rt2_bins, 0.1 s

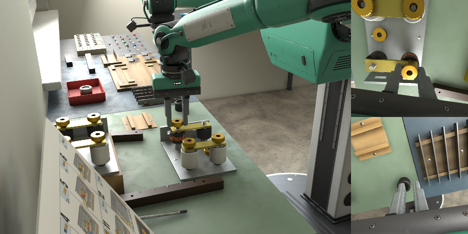R 496 -135 122, 0 1 -100, -19 -98 -1, 15. L 564 138 86, 0 0 -100, 97 -22 0, 29. Base. Camera 879 964 504, -32 -85 -42, -93 37 -3

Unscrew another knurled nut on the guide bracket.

0 128 128 128 128 128 128 221 128 128 128 128 126 136 209 128 128 128
